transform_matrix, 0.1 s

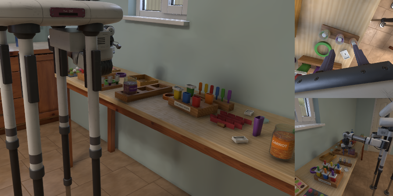R 542 371 1022, -1 0 -100, -85 -52 1, 50. Base. Camera -494 -1172 1407, 64 70 -31, 75 -66 4
matrix: 0.519 -0.855 -0.008 0.542 -0.855 -0.519 -0.004 0.371 0.000 0.009 -1.000 1.022; gripper: 0.050
base: 0.000 0.000 0.000

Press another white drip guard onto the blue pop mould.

matrix: 0.583 -0.813 -0.013 0.520 -0.813 -0.583 0.007 0.424 -0.013 0.007 -1.000 1.015
